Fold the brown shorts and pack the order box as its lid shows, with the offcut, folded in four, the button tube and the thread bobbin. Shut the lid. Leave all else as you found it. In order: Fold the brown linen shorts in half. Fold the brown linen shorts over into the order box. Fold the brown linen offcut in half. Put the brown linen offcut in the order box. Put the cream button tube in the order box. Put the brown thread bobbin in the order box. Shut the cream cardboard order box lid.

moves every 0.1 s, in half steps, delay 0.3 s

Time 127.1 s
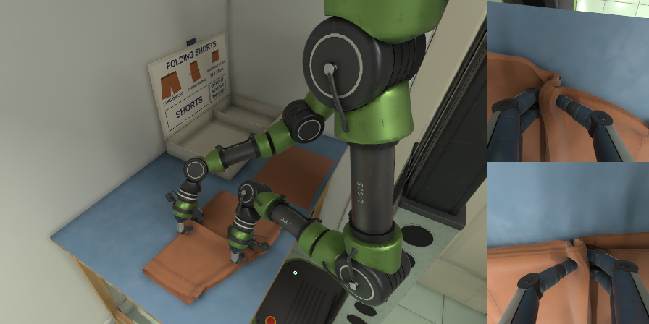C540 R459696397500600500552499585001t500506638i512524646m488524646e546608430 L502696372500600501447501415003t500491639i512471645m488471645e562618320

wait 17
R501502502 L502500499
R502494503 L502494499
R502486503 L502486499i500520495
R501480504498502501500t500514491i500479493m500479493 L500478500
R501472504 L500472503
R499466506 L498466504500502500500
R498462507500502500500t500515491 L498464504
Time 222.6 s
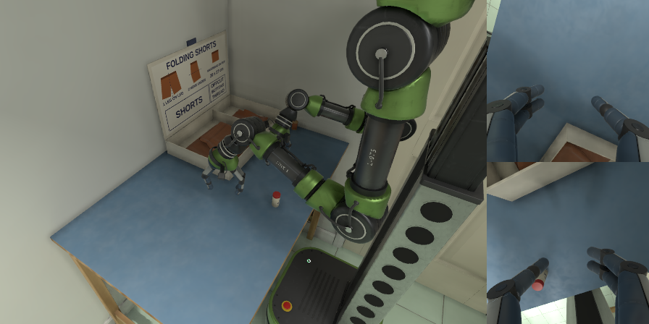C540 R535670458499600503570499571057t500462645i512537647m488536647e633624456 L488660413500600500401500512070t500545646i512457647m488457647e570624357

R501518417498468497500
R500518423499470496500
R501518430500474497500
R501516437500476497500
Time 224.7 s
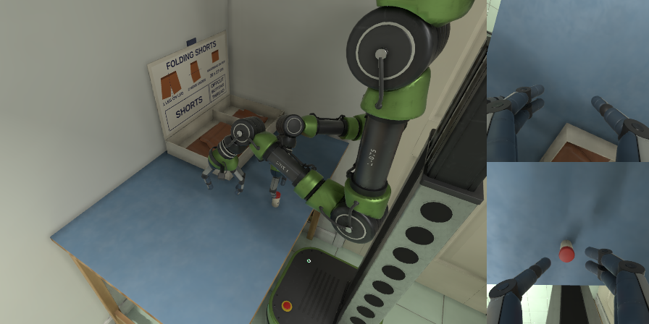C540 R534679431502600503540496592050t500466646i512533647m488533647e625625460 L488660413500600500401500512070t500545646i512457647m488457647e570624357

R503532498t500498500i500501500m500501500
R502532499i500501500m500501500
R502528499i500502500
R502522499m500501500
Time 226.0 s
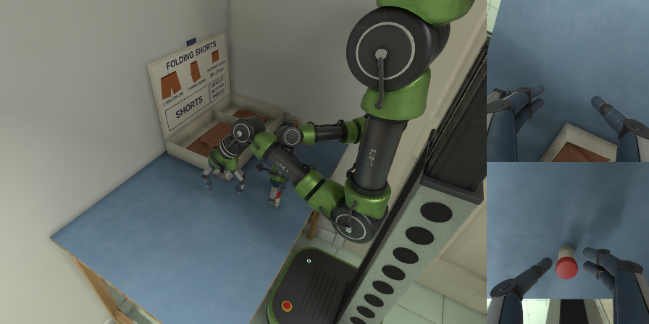C540 R535689431502600503540496592042t500470645i512528647m488528647e625625460 L488660413500600500401500512070t500545646i512457647m488457647e570624357

Rt500504500i500495500m500495500
Rt500504500i500495500m500495500
Rt500504500i500495500m500495500
Rt500504500i500495500m500495500
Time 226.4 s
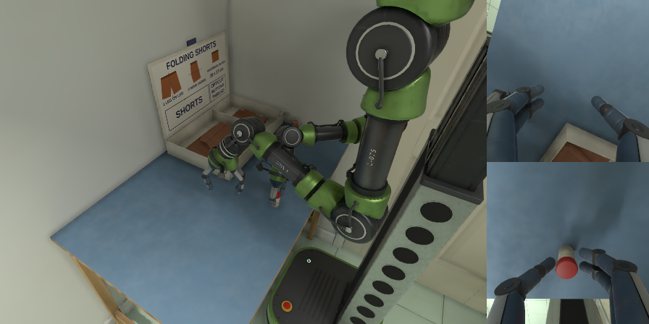C540 R535689431502600503540496592031t500474645i512523646m488523647e625625460 L488660413500600500401500512070t500545646i512457647m488457647e570624357

R502500499t500504500i500495500m500495500
Rt500504500i500495500m500495500
Rt500499500i500495500m500499500
Rt500501500i500499500m500499500
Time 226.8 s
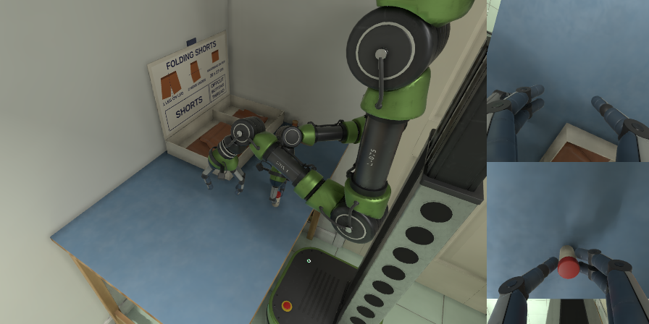C540 R535689431502600503540496592022t500479645i512517646m488518647e625625460 L488660413500600500401500512070t500545646i512457647m488457647e570624357

Rt500505498i500497498m500496498
Rt500510497i500495498m500493498
Rt500508497i500496498m500494498
hold
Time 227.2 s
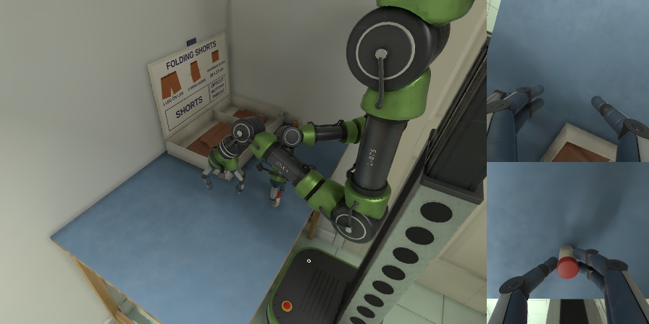C540 R535689431502600503540496592021t500478645i512516647m488517647e625625460 L488660413500600500401500512070t500545646i512457647m488457647e570624357

Ri500495499m500494498
hold
hold
R502490499
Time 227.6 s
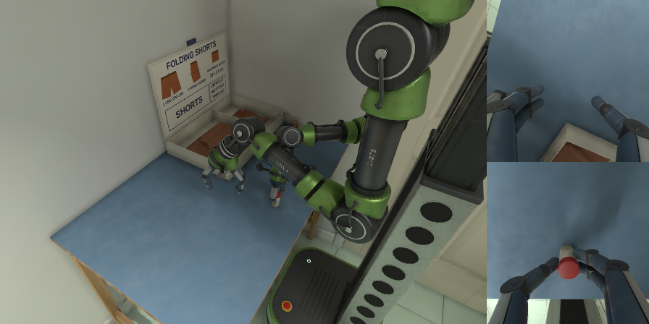C540 R535689431502600503540496592019t500480645i512516646m488516647e625625460 L488660413500600500401500512070t500545646i512457647m488457647e570624357

R503482500
R501474502
R502472503
R502470506501502502500
R503470508
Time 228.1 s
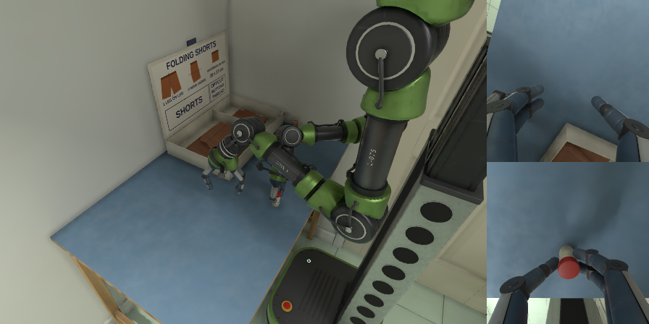C540 R535687431502600503540496592019t500480645i512515647m488516647e626625460 L488660413500600500401500512070t500545646i512457647m488457647e570624357

R504468512i500498498m500492497
R503468515501500502500
R505468516502500503500
R504468519m500491497
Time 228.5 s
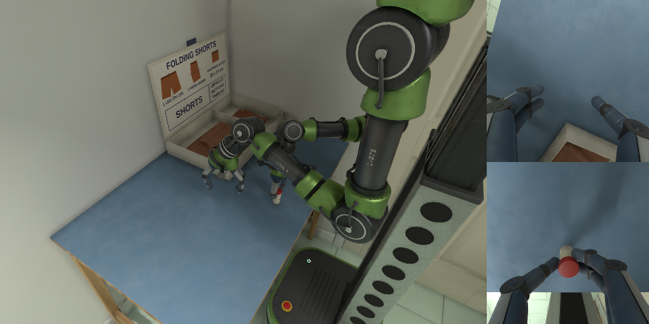C540 R535683432501600504541496591018t500480644i512513646m488517647e626625460 L488660413500600500401500512070t500545646i512457647m488457647e570624357

R504470522502502503500t500507499i500498500
R503470528t500507498
R504470536502502503500
R505470551502502503500i500497499m500490497
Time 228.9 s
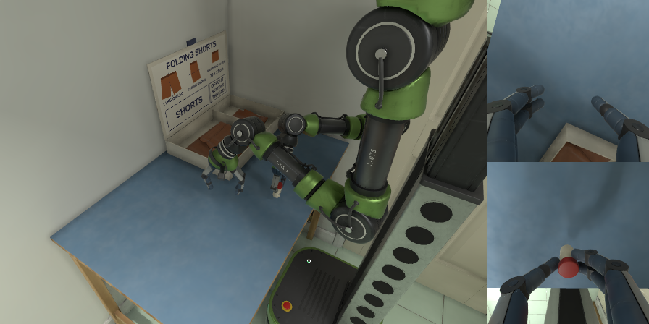C540 R535677435500600504541496591018t500480644i512513645m488517647e628624460 L488660413500600500401500512070t500545646i512457647m488457647e570624357

R507470567504504505500t500508498
R508470581505504506500
R508472596505504506500m500489496
R505474605505502506500t500509497i500496499
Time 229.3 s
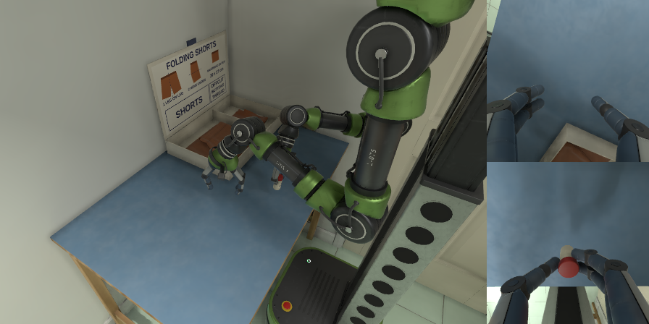C540 R536673441498600505542496591018t500481645i512513646m488517647e630624459 L488660413500600500401500512070t500545646i512457647m488457647e570624357

R506478612504502505500
R504482614504502505500
R504486616504502505500m500488496
R502490618505502504500
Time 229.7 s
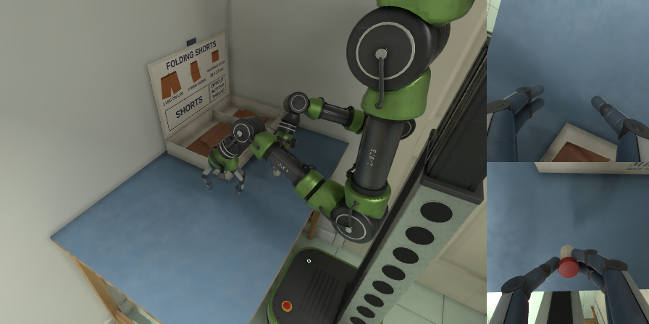C540 R537668457494600507544496590017t500481645i512513646m488517647e632624456 L488660413500600500401500512070t500545646i512457647m488457647e570624357

R503492622505502504500
R501494626506504501500
R500494629506502501500
R499496627506502501500
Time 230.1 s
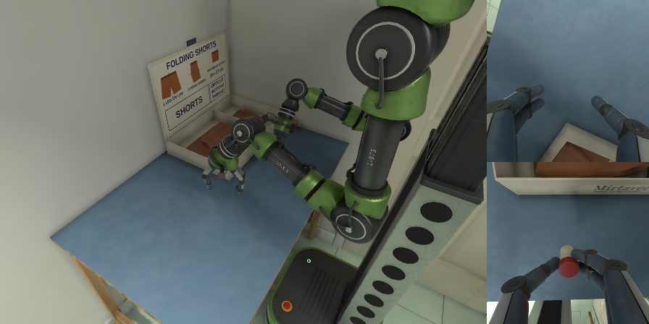C540 R537666477492599508545496589017t500481645i512513646m488517647e627624455 L488660413500600500401500512070t500545646i512457647m488457647e570624357

R500496624
R499496620
R498498618
R498498616503500498500
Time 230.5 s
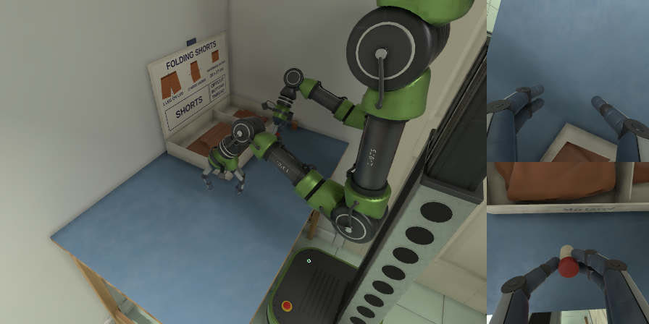C540 R537665498491599511546495589017t500481645i512513646m488517647e618625459 L488660413500600500401500512070t500545646i512457647m488457647e570624357

R499498613
R498498608502500496500
R497498601502502496500
R498500591
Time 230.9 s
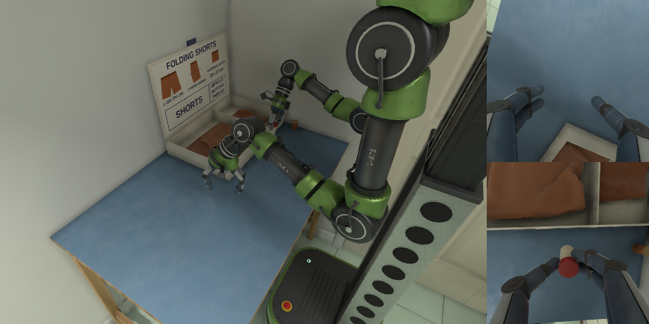C540 R537665518491599511546494588017t500481645i512513646m488517647e609624469 L488660413500600500401500512070t500545646i512457647m488457647e570624357

R497500577
R497500567500500497500
R497500560
R498502554499500496500
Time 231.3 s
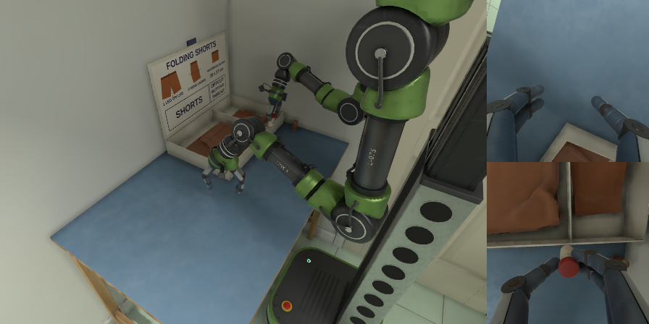C540 R536665535493599512547493588017t500481645i512513646m488517647e602621479 L488660413500600500401500512070t500545646i512457647m488457647e570624357

R498506548499500496500
R496506542498500497500
R498506534498500497500
R497506527498500497500
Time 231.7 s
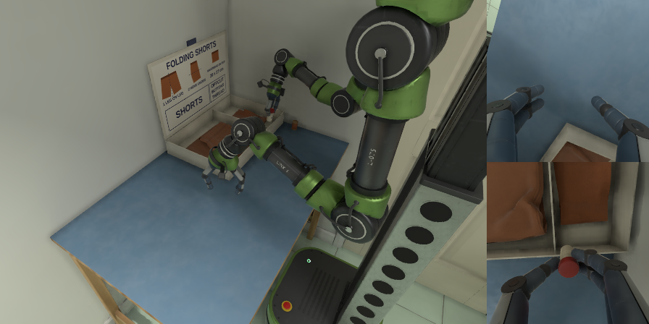C540 R536666545495599511547492588017t500481645i512513646m488517647e598618487 L488660413500600500401500512070t500545646i512457647m488457647e570624357

R500508517499500496500
R498508511499500496500
R499510506499500496500
R499512506498500497500
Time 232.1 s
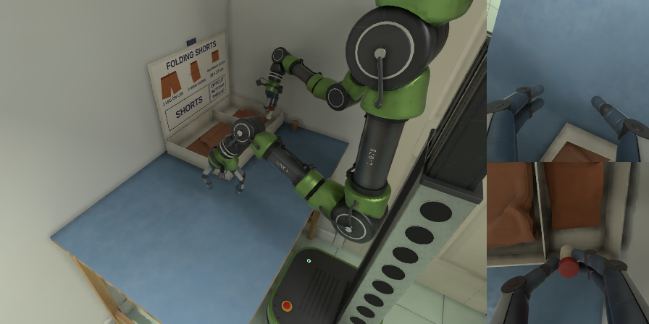C540 R535668551497599510546493588017t500481645i512513646m488517647e595616492 L488660413500600500401500512070t500545646i512457647m488457647e570624357

R501514504498500497500
R501514504498500497500
R501516502498500497500
R500514500498500497500
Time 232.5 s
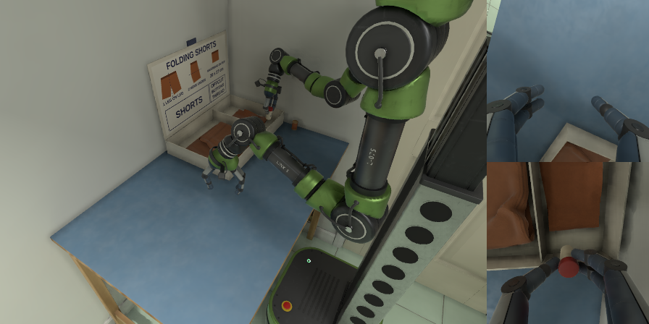C540 R535670553499600509546493588017t500481645i512513646m488517647e594614493 L488660413500600500401500512070t500545646i512457647m488457647e570624357

R500514500498500497500
R500514500t500508497i500497499m500487495
R500514500499500496500
R502512499
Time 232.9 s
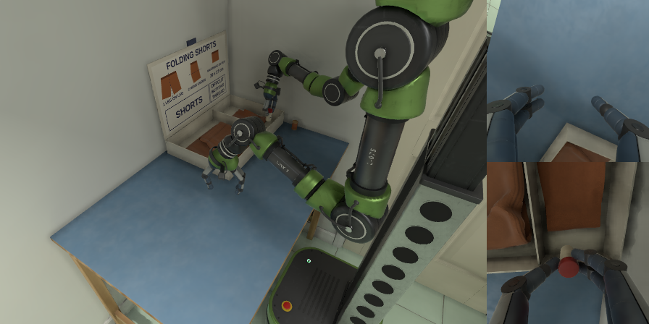C540 R535672553501600507546493589017t500481645i512513646m488517647e593613495 L488660413500600500401500512070t500545646i512457647m488457647e570624357

R502508499
hold
hold
hold
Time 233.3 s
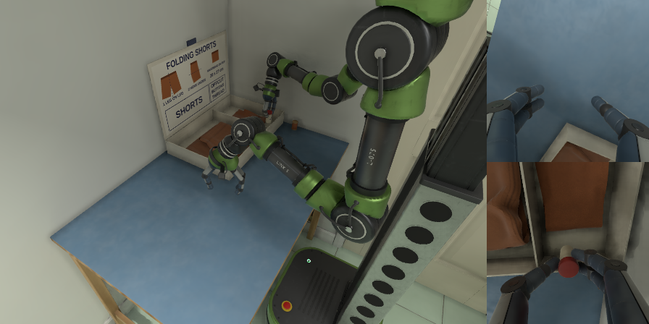C540 R535675554504600506546493589017t500481645i512513646m488517647e592613496 L488660413500600500401500512070t500545646i512457647m488457647e570624357

hold
hold
R500498497
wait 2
R500502497
R502508496
R502514496498500501500
R502518496
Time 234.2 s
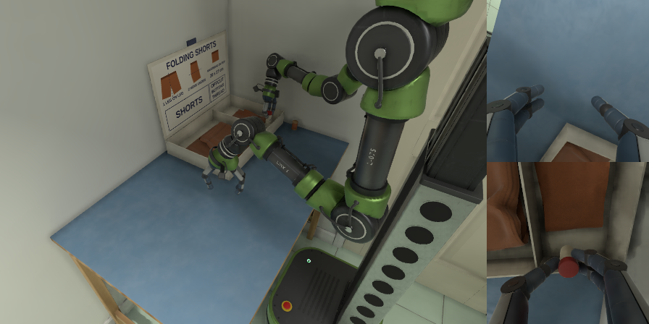C540 R535675554504600506546493589017t500481645i512513646m488517647e592613496 L488660413500600500401500512070t500545646i512457647m488457647e570624357

R500520497
R502522499
R502524499
R503524498
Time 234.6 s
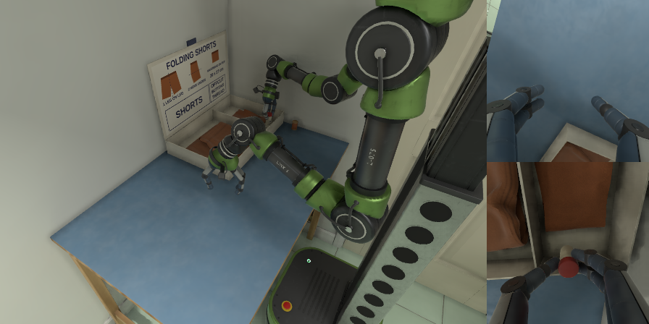C540 R535678553503600506546494589017t500481645i512513646m488517647e592613496 L488660413500600500401500512070t500545646i512457647m488457647e570624357

R502524496
R500524497498500501500
R500524497
R502520499
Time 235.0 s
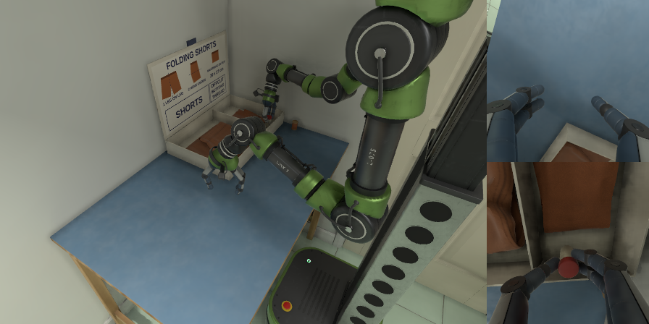C540 R535682553503600505546494589017t500481645i512513646m488517647e592612496 L488660413500600500401500512070t500545646i512457647m488457647e570624357

R502518499
R503514498
R500510497
hold
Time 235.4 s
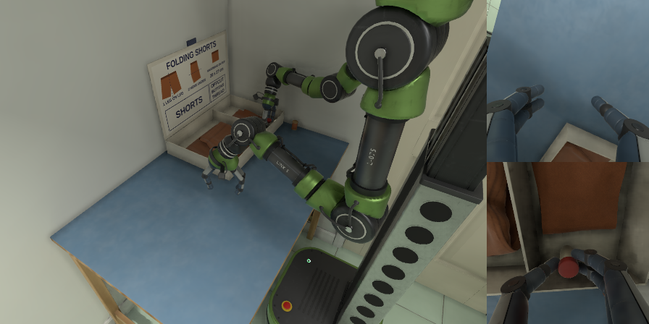C540 R535686553503600505546495589017t500481645i512513646m488517647e591612497 L488660413500600500401500512070t500545646i512457647m488457647e570624357

R502506496
hold
hold
hold
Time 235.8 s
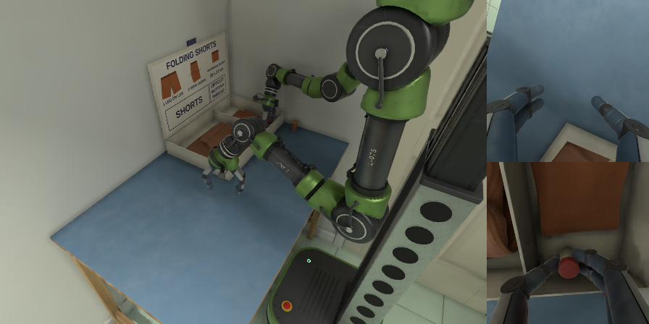C540 R535687553503600505546494589017t500481644i512513646m488517646e591612498 L488660413500600500401500512070t500545646i512457647m488457647e570624357

Rt500504499i500499500m500493498
Rt500501500i500500501m500499500
Rt500498500i500502500m500501500
Rt500497500i500503500m500503500
Rt500496500i500504500m500503500
Rt500493500i500510500m500507500
Rt500494501
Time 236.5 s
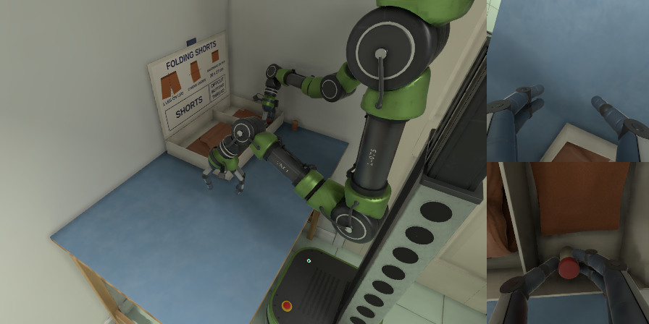C540 R535688553503600505546494589021t500479644i512515646m488519647e591612497 L488660413500600500401500512070t500545646i512457647m488457647e570624357

Rt500497501i500508500
hold
hold
hold
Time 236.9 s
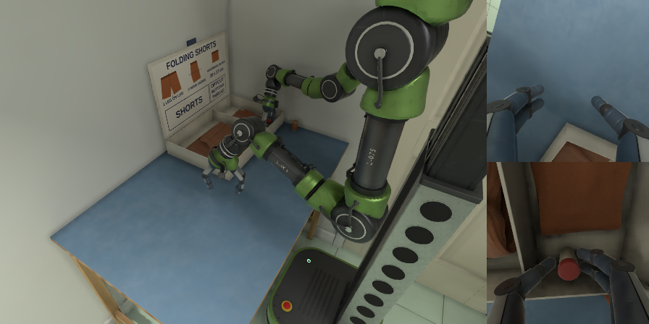C540 R535688553503600505546495589035t500473645i512524646m488525647e591612497 L488660413500600500401500512070t500545646i512457647m488457647e570624357

hold
R502494499 L500494497
R502480499e500480503 L500482497e498482501
R502462499e500462503 L500462497e498464501
R502444499e498448501 L502446499e498450501
R502438499e498444501 L502440499e497446502
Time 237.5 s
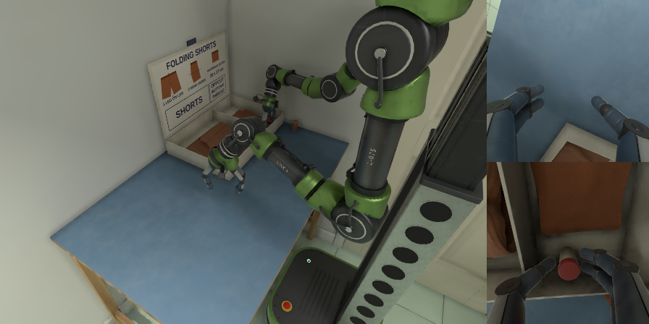C540 R535688553503600505546495589036t500473645i512526646m488526647e591611497 L488660413500600500401500512070t500545646i512457647m488457647e570624357

R500440497e498444501 L502442499e498446501
R500452497e498442504 L502452499e500446500
R500470497 L502470499
hold
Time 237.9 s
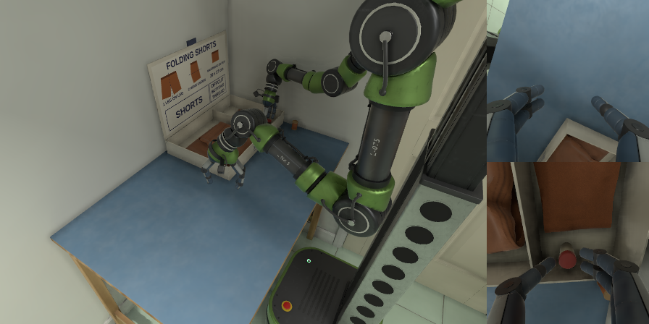C540 R535679553503600505546495589036t500473645i512526646m488526647e591603497 L488651413500600500401500512070t500545646i512457647m488457647e570615357

hold
R502496499 L500498497
hold
hold
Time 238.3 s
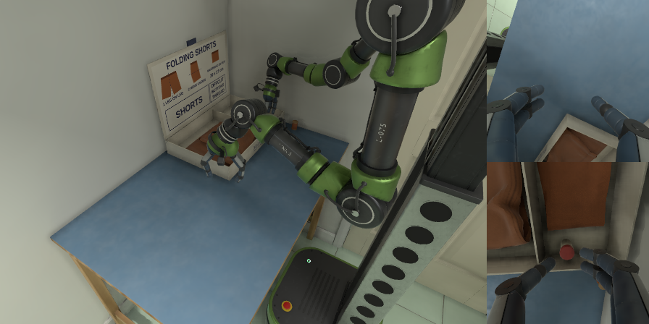C540 R535675553503600505546495589036t500473645i512526646m488526647e591598497 L488647413500600500401500512070t500545646i512457647m488457647e570610357

hold
R505496496502492503500t500495500i500505500m500505500
R508494494506484508500
R511492494510476510500
R512492493510472510500
R514494492512470509500
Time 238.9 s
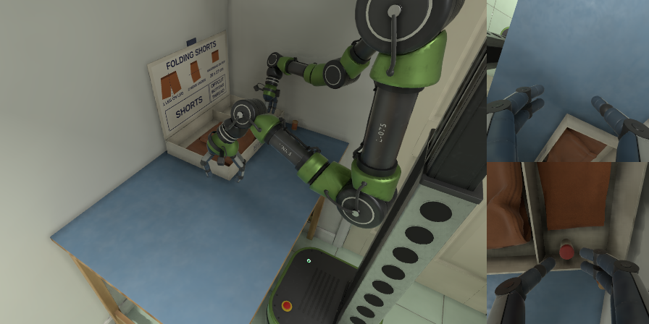C540 R536674553502600505544494590040t500471646i512528646m488528647e592599496 L488647413500600500401500512070t500545646i512457647m488457647e570610357

R517494493512470509500
R518496491512470506500
R518496491514468505500
R521498492515466504500
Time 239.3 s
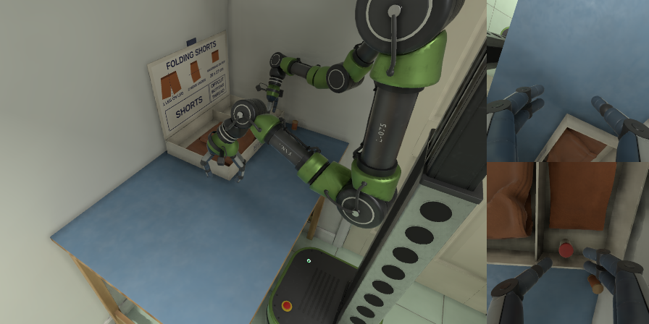C540 R537673552495599511530491595045t500468645i512531646m488531647e595602492 L488647413500600500401500512070t500545646i512457647m488457647e570610357

R521498492515466504500
R527500493517464503500
R530500493518464501500
R532502493520462500500
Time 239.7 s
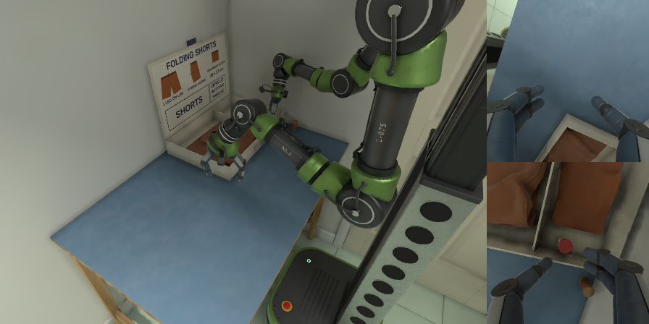C540 R540673551489598517512484598046t500468645i512531646m488531647e598604488 L488647413500600500401500512070t500545646i512457647m488457647e570610357

R532500493519462499500
R534500495516462495500
R532500496516462491500
R532502499514462489500
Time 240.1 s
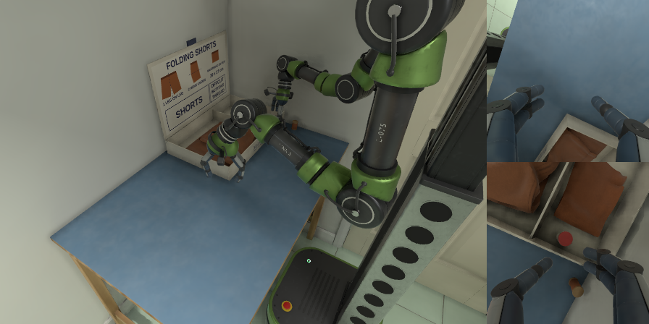C540 R545673550484596525491474596046t500468645i512531646m488531647e602607482 L488647413500600500401500512070t500545646i512457647m488457647e570610357

R532504499512464486500
R533502501511464484500
R533502501511464482500
R534504502511462482500
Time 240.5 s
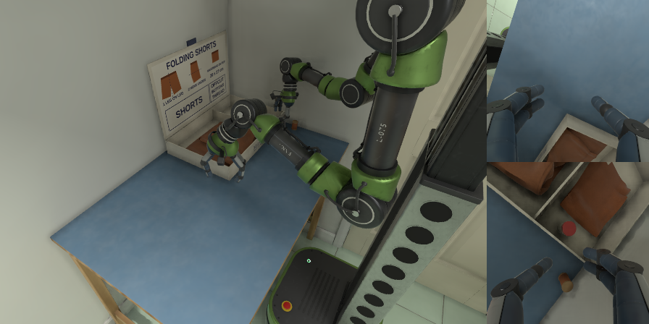C540 R550674550482594529469467589046t500468645i512531646m488531647e604608479 L488647413500600500401500512070t500545646i512457647m488457647e570610357

R532506503509462481500
R532506506509462481500
R529506506506464481500
R528506507506464481500
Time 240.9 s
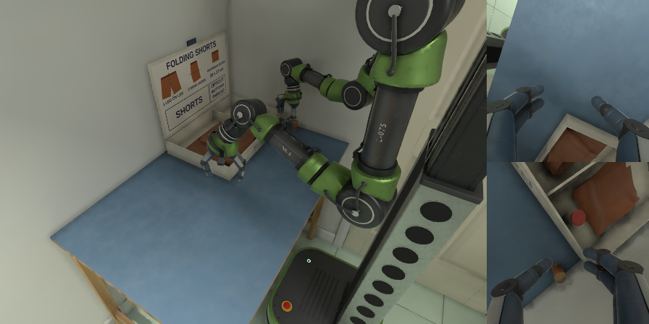C540 R555675551484594531448465578046t500468645i512531646m488531647e605608477 L488647413500600500401500512070t500545646i512457647m488457647e570610357

R528504507503464480500
R527504510502464479500
R527504510501466477500
R524506512499466476500
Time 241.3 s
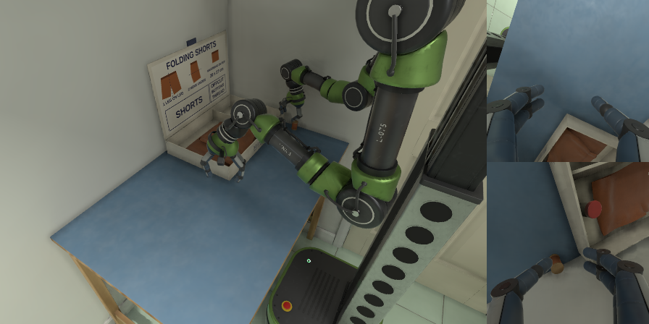C540 R560676552488594531429470564046t500468645i512531646m488531647e606609477 L488647413500600500401500512070t500545646i512457647m488457647e570610357

R523506511498468477500
R520506510496468478500
R517506510496472481500
R513506508494474482500
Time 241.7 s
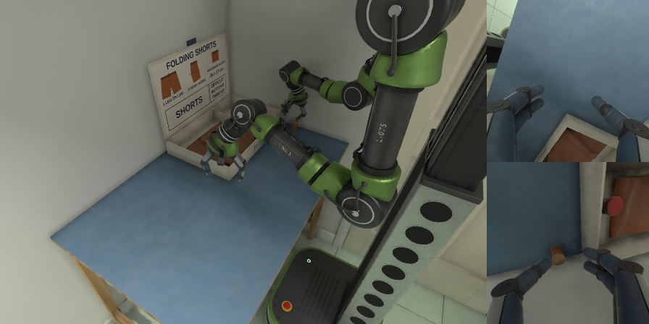C540 R565677554494595529414480548046t500468645i512531646m488531647e604608478 L488647413500600500401500512070t500545646i512457647m488457647e570610357

R510506507495478484500
R511506504495480484500
R511508504495480486500
R509508506496482488500
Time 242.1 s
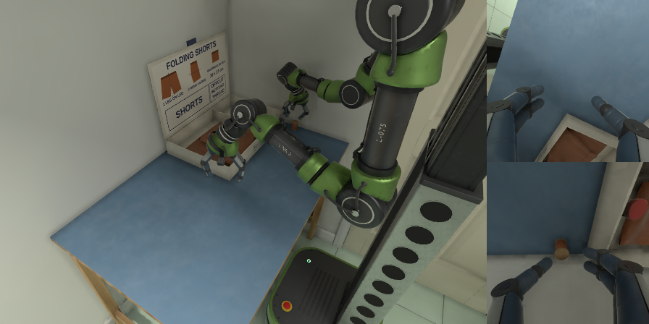C540 R567678556500597526406491533046t500468645i512531646m488531647e602607480 L488647413500600500401500512070t500545646i512457647m488457647e570610357

R506508505494484489500
R505506504494486489500
R504506502496488491500
R503504500498492494500
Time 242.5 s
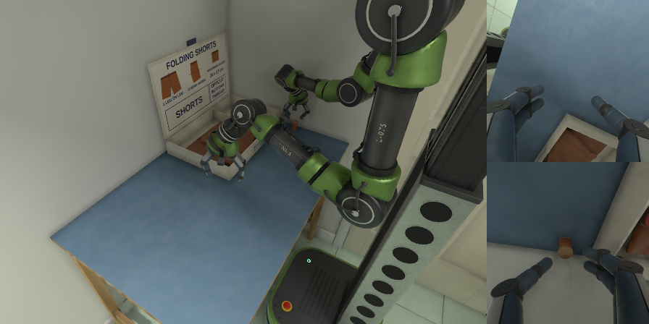C540 R569680557505597523403500523046t500468645i512531646m488531647e601607482 L488647413500600500401500512070t500545646i512457647m488457647e570610357

hold
hold
hold
R503502500499500498500t500502500i500499500m500498500
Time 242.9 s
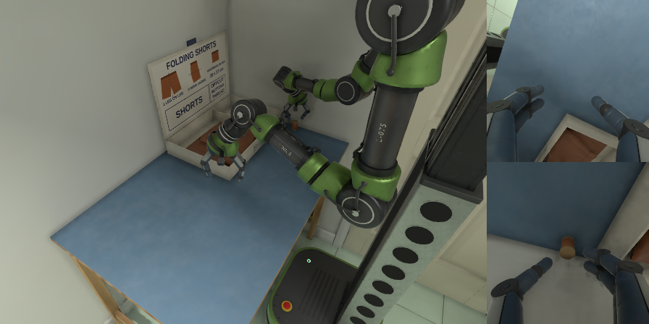C540 R570681557509597521401505516046t500468645i512531646m488531647e600606483 L488647413500600500401500512070t500545646i512457647m488457647e570610357

R501508502499498498500t500506499i500496500m500495499
R502512503t500503500i500498500m500498500
R502516503497498500500t500499500i500499500
R505518504497498500500i500501500m500502500
R504520502t500498500m500501500
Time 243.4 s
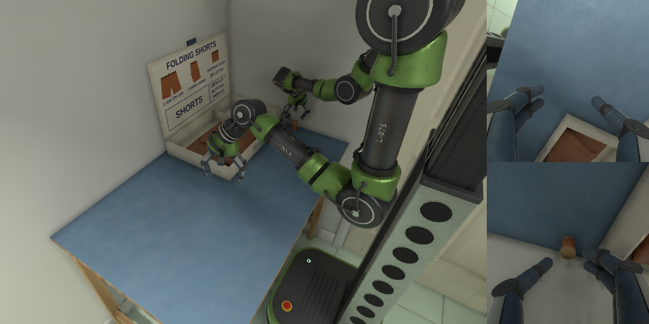C540 R570682558509597521401506516040t500471645i512529646m488528646e599606484 L488647413500600500401500512070t500545646i512457647m488457647e570610357

R503520500499500498500
R501520502499500498500
R500520500499500498500
R502520499499500498500
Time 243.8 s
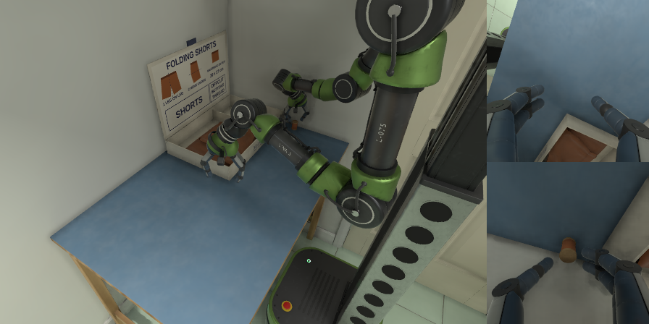C540 R570685558509598519401507514043t500469645i512529646m488529647e598605485 L488647413500600500401500512070t500545646i512457647m488457647e570610357

R502520499497500500500
R502516499
hold
hold
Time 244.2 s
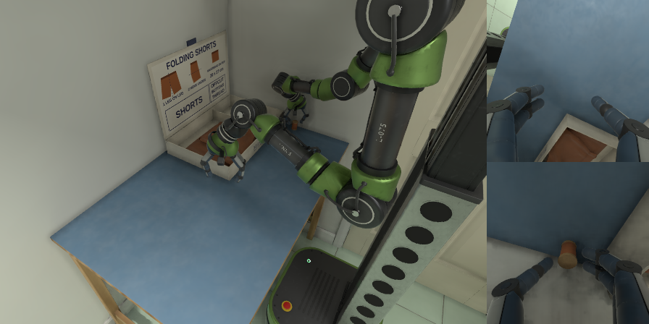C540 R570689558511598518401508515043t500470645i512529646m488529647e596604488 L488647413500600500401500512070t500545646i512457647m488457647e570610357

hold
hold
Rt500505500i500496500m500495500
hold
